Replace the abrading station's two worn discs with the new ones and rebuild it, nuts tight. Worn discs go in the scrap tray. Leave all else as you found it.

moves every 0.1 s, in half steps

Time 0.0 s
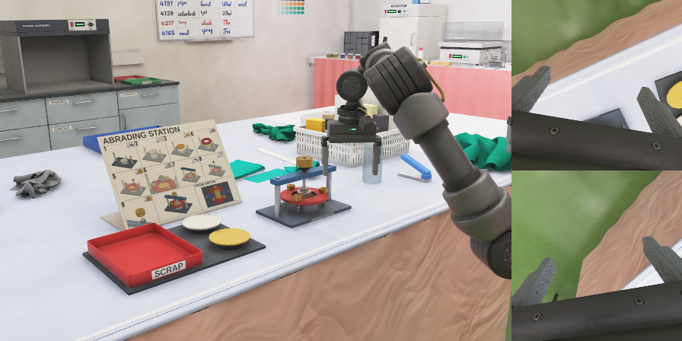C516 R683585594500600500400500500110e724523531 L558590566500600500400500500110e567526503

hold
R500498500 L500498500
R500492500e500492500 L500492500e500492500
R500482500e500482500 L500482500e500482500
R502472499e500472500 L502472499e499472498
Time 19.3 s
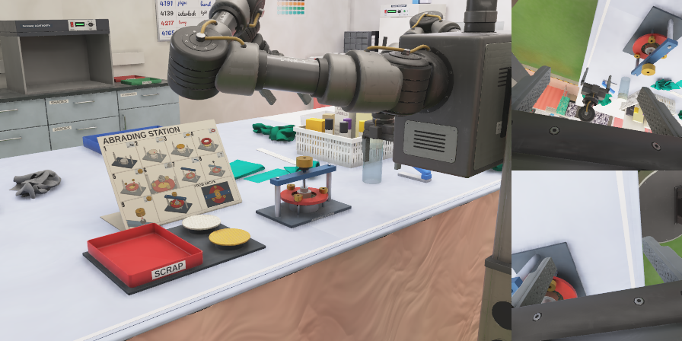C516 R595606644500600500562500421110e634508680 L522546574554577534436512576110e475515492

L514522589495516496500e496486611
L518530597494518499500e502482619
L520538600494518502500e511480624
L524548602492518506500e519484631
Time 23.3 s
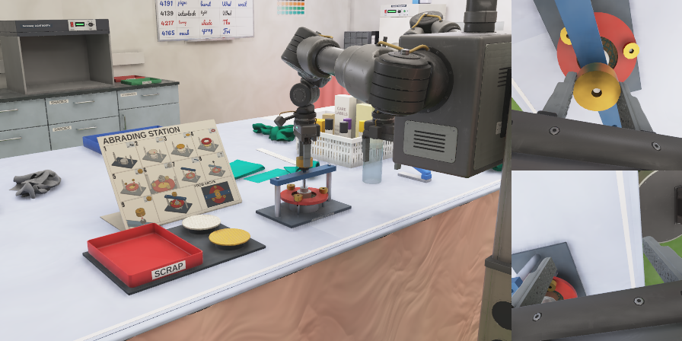C516 R595606644500600500562500421110e635508680 L537606652500600500486500599050e533518592

hold
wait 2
L500474500
L498450494
L493444470e465446476
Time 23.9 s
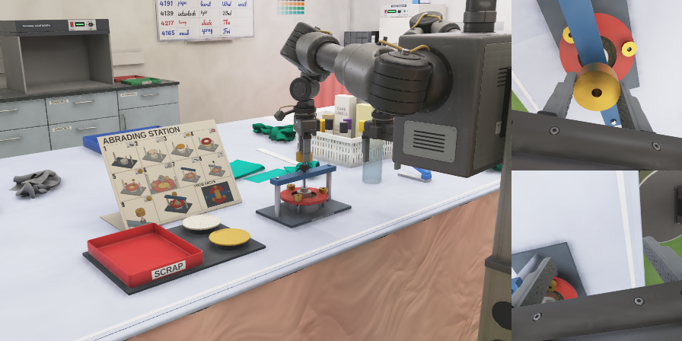C516 R595606644500600499562499421110e635508680 L537601652500600500486500599050e532515592

L486464438
L478502407
L471536389
L469558383
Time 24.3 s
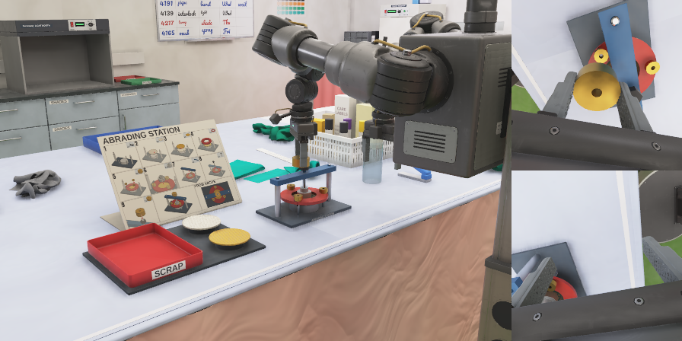C516 R595606644500600500562500421110e635508680 L533603633500600501486499599050e514510581

L471562382
L473562380e421530432
L473560380e431530432
L472558383e438534431
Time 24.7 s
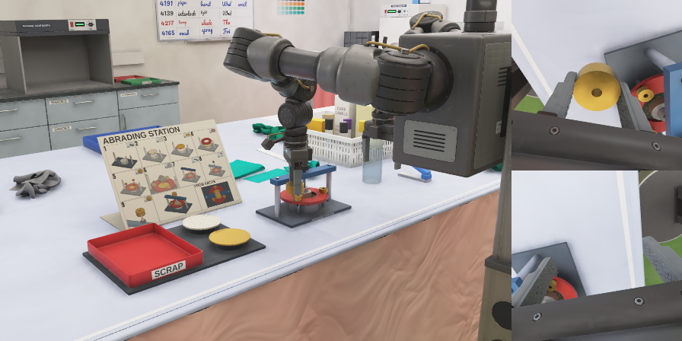C516 R595606644500600500562500421110e635508680 L527616609500600501486499599050e497516567

L472564386e442544429
L479576408e462554449
L485590436e477562470
L494592469498500501500e496572491
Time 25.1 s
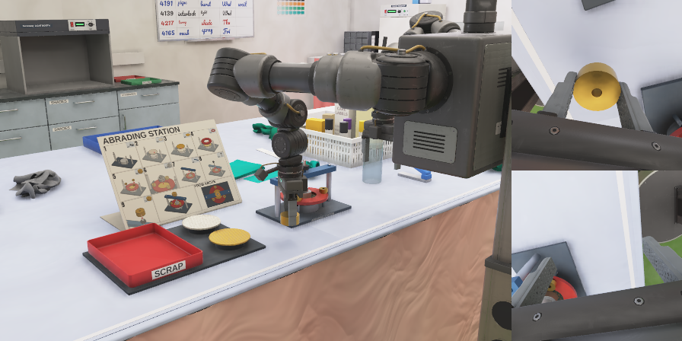C516 R595606644500600500562500421110e635508680 L522633593500600500486500599050e488527556

L498584491e504566502
L501560502e508546507
R502502499 L500536500
L500510500
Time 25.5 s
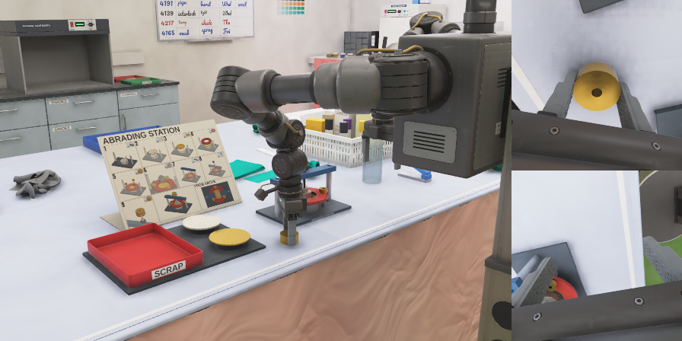C516 R595606644500600500562500421110e635508680 L522644593500600500485500599050e489537557

L502504499500500500524
hold
hold
hold
